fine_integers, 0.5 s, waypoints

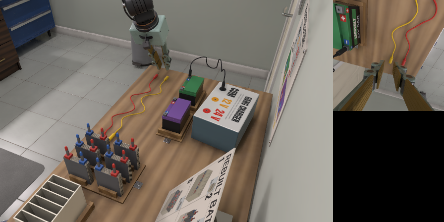R 815 -381 107, 41 -9 -91, -5 99 -12, 27. Base. Camera -142 -784 715, 71 28 -64, 38 -92 2
81529,-38116,10735,-1020,27140,-1549,2702,0,0,0

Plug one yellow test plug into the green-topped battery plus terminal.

84845,-38025,3535,1039,26507,-243,2646,-10,4,-1
